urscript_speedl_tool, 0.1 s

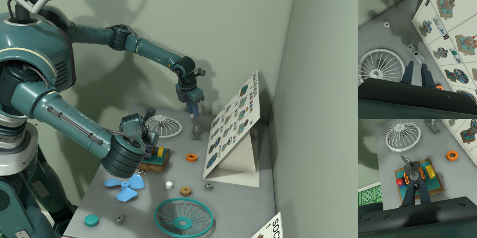R -50 806 1316, 18 75 64, 96 0 -27, 12. L 117 770 1538, 25 95 19, 61 0 -79, 21. Base. Camera 882, 4 46 89, 100 -8 0

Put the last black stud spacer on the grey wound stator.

speedl(in_tool([-0.003, 0.007, -0.002, 0.00, 0.03, -0.01]), a=5) # right
rq_move(194) # right
speedl(in_tool([0.073, -0.109, 0.065, 0.05, 0.00, -0.17]), a=5) # left
rq_move(179) # left
set_base([0.000, 0.000, 0.00])
